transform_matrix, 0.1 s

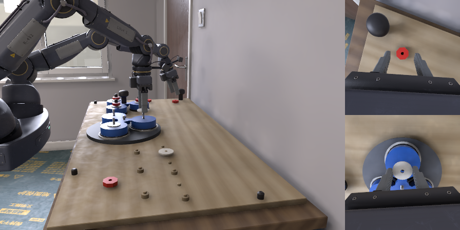R 535 -43 103, 0 0 -100, 12 -99 0, 44. L 738 376 77, 33 9 -94, 25 -97 0, 53. Base. Camera 448 -1061 358, 18 95 -27, 98 -19 0
right matrix: 0.993 0.117 0.002 0.535 0.117 -0.993 0.000 -0.043 0.002 0.001 -1.000 0.103; gripper: 0.044
left matrix: 0.911 0.249 0.329 0.738 0.234 -0.968 0.087 0.376 0.340 -0.002 -0.940 0.077; gripper: 0.053
base: 0.000 0.000 0.000

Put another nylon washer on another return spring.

right matrix: 0.993 0.116 0.002 0.535 0.116 -0.993 0.000 -0.043 0.002 0.000 -1.000 0.097; gripper: 0.034
left matrix: 0.911 0.249 0.329 0.739 0.234 -0.968 0.087 0.376 0.340 -0.002 -0.940 0.077
